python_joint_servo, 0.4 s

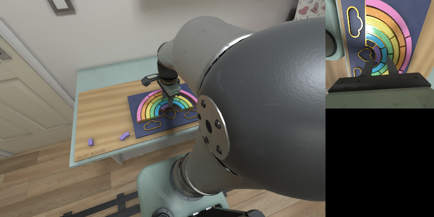R joints 41 -10 37 132 7 56 72, 346 0 873, 1 -1 -100, 98 18 0, 38. Torso joints 332. Base. Head -17 55. Camera 1 129 1333, 55 -17 -82, -30 -96 0
arm.servo_j([0.716, -0.181, 0.651, 2.299, 0.125, 0.985, 1.249])
arm.gripper.move(0.038)
torso.move(0.332)
base.move(0.000, 0.000, 0.000)
head.move(-0.300, 0.963)

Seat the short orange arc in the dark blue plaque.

arm.servo_j([0.784, 0.029, 0.595, 2.120, -0.022, 1.001, 1.281])
head.move(-0.302, 0.963)
